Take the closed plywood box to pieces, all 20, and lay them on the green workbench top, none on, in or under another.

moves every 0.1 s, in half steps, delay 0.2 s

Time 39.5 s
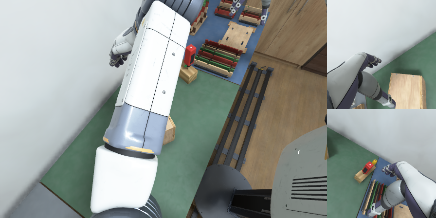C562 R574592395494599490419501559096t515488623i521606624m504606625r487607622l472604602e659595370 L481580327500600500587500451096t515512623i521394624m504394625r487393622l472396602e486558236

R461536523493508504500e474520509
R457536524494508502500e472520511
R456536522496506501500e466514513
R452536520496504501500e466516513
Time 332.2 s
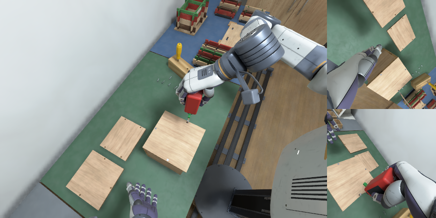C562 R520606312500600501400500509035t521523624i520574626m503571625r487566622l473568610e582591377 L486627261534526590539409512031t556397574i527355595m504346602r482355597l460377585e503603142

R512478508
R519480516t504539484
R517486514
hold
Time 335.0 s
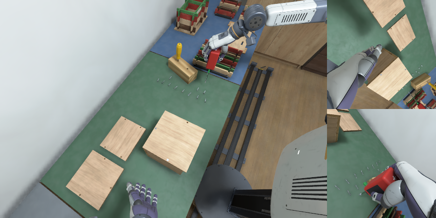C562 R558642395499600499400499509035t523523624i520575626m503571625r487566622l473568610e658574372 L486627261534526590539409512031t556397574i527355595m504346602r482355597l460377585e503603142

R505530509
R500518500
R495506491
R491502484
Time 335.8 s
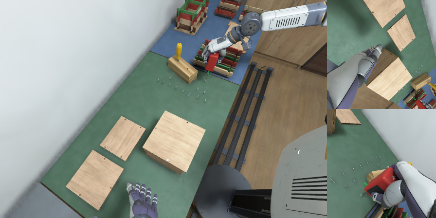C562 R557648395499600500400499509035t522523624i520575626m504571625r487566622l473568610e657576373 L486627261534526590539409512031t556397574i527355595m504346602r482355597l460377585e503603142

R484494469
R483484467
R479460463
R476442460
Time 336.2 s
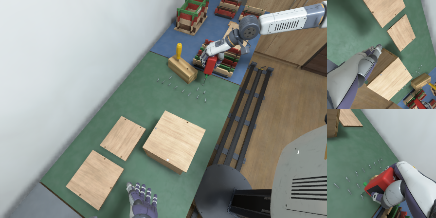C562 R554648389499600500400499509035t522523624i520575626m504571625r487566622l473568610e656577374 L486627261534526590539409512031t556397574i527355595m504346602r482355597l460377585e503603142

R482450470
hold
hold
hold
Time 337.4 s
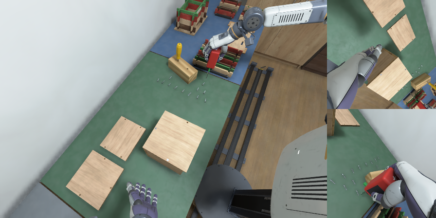C562 R559647398498600499400499509035t522523624i520575626m504571625r487566622l473568610e658575373 L486627261534526590539409512031t556397574i527355595m504346602r482355597l460377585e503603142

R495508491
R491502484
R488500476
R486498475
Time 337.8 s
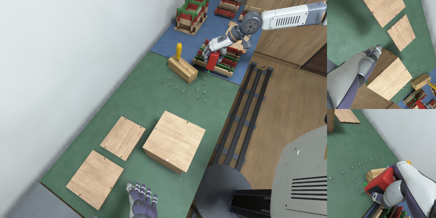C562 R558649397498600499400498509035t522523624i520575626m504571625r487566622l473568610e657576373 L486627261534526590539409512031t556397574i527355595m504346602r482355597l460377585e503603142

R485498471
R484496469
R483492467t501538484m501487495
R483480467
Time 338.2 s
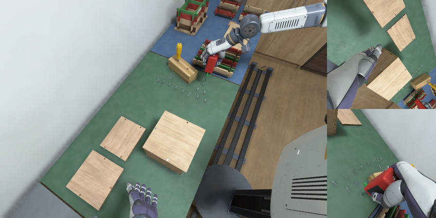C562 R555649392499600500400499509035t522523624i520575626m504571625r487566622l473568610e656577374 L486627261534526590539409512031t556397574i527355595m504346602r482355597l460377585e503603142

R479458463
R477442461
R485452471
R494476487
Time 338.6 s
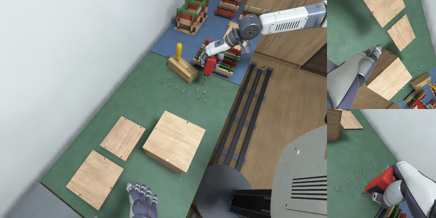C562 R551643385498600500400498509035t522523624i520575626m504571625r487566622l473568610e656577374 L486627261534526590539409512031t556397574i527355595m504346602r482355597l460377585e503603142

hold
hold
hold
R511502519
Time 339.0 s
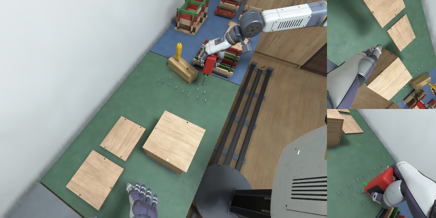C562 R550640384499600500400499509035t522523624i520575626m504571625r487566622l473568610e656577374 L486627261534526590539409512031t556397574i527355595m504346602r482355597l460377585e503603142

R524506540
R538514565
R541520573
R534528561
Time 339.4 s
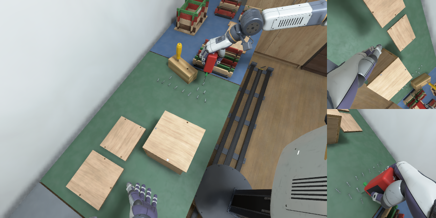C562 R554641390499600500400499509035t522523624i520575626m504571625r487566622l473568610e657575373 L486627261534526590539409512031t556397574i527355595m504346602r482355597l460377585e503603142

R520532533
R506530510
R500522500
R495512491
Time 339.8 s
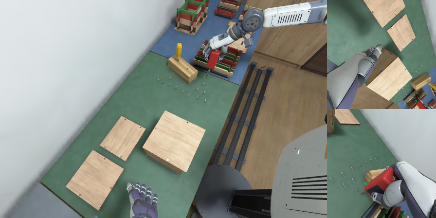C562 R559648398498600499400498509035t522523624i520575626m504571625r487566622l473568610e657575373 L486627261534526590539409512031t556397574i527355595m504346602r482355597l460377585e503603142

R491504484
R488498476
R485496473
R485496471
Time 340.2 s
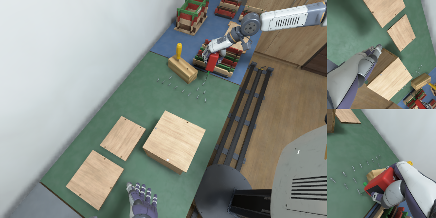C562 R557649396498600500400499509035t522523624i520574626m504571625r487566622l473568610e657576373 L486627261534526590539409512031t556397574i527355595m504346602r482355597l460377585e503603142

R484498469
R484490469
R483480467
R480456464
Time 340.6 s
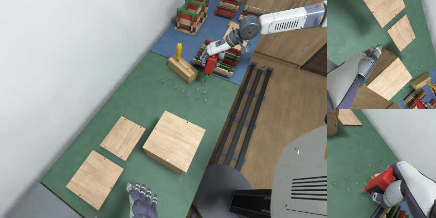C562 R554649390499600500400499509035t522523624i520574626m504571625r487566622l473568610e656577374 L486627261534526590539409512031t556397574i527355595m504346602r482355597l460377585e503603142

R477440461
R482450470
hold
R500496497
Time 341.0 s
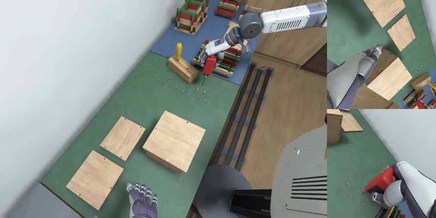C562 R550640384498600500400498509035t522523624i520575626m504571625r487566622l473568610e656577374 L486627261534526590539409512031t556397574i527355595m504346602r482355597l460377585e503603142

hold
hold
R490484479
R479470457
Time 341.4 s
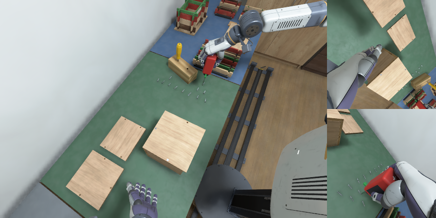C562 R550640384499600500400499509035t522523624i520574626m504571625r487566622l473568610e656577374 L486627261534526590539409512031t556397574i527355595m504346602r482355597l460377585e503603142

R464454431498500501500
R458446415
R452438404497500500500
R452436401e436542526
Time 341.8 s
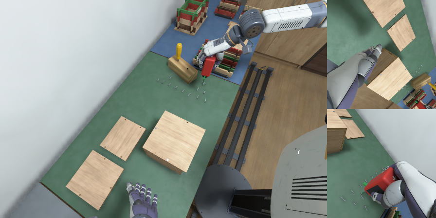C562 R545633373498600499400498509035t522523624i520574626m504571625r487566622l473568610e652580376 L486627261534526590539409512031t556397574i527355595m504346602r482355597l460377585e503603142

R451436403e418538528
R451436403
R451434403
R452436401
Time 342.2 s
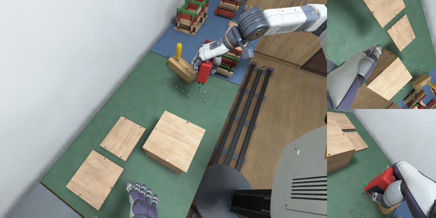C562 R536621354498600498400499510035t522523624i520574626m504571625r487566622l473568610e638588381 L486627261534526590539409512031t556397574i527355595m504346602r482355597l460377585e503603142

R452436401497500500500
R451440400
R448452397
R447466393
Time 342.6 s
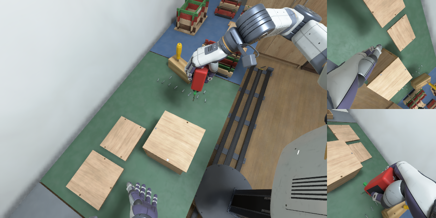C562 R525608333499600497400499510035t522523624i520574626m504571625r487566622l473568610e612593383 L486627261534526590539409512031t556397574i527355595m504346602r482355597l460377585e503603142

R446482391
R444492389e362492456
R445498387t502538485e368488445 Le499494498
R445498387e376488438
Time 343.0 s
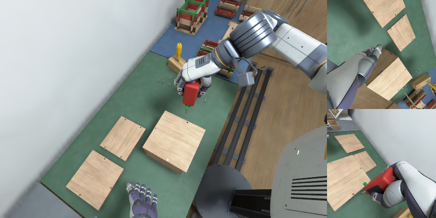C562 R515606312499600497400499510035t522523624i520574626m504571625r487566622l473568610e584592377 L486627261534526590539409512031t556397574i527355595m504346602r482355597l460377585e503603142

R445498387e382486427
R445500387e391488422
R446498391e401488416
R451500397e415486417
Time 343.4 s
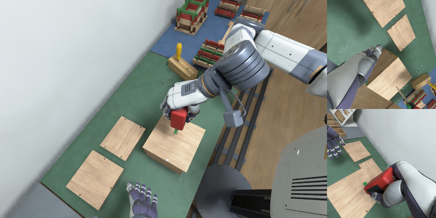C562 R504606291499600497400499510035t523523624i520574626m504571625r487566622l473568610e561589364 L486627261534526590539409512031t556397574i527355595m504346602r482355597l460377585e503602142

R463506424e445490442
R478516450e471488469
R490514479e490494488
Re497494497
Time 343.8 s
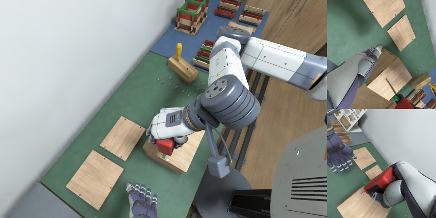C562 R498607278499600497400499510035t524523624i520574626m504571625r487566622l473568610e549587352 L486628261534526590539408512031t556397574i527355595m504346602r482355597l460377585e503602142

hold
hold
Rt499538484
hold
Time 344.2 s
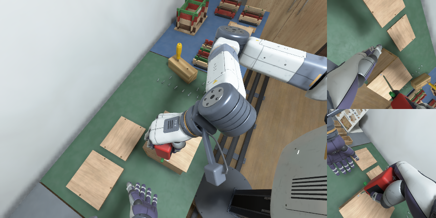C562 R497608277499600497400499510035t524523624i520574626m504571625r487566622l473568610e549587351 L486627261534526590539409512031t556397574i527355595m504346602r482355597l460377585e503602142

R502500499
R507504496e502494506
R512508495e504490507
R512508495e505480509
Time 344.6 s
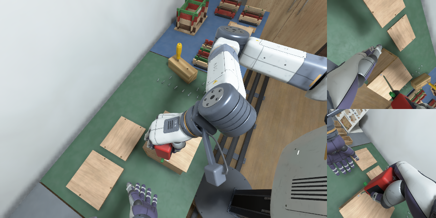C562 R498609277499600497400499510035t523523624i520574626m504571625r487566622l473568610e549587351 L486627261534526590539409512031t556397574i527355595m504346602r482355597l460377585e503602142

R506508495e504484507
R503508497e501488502
R502508499
R500506500
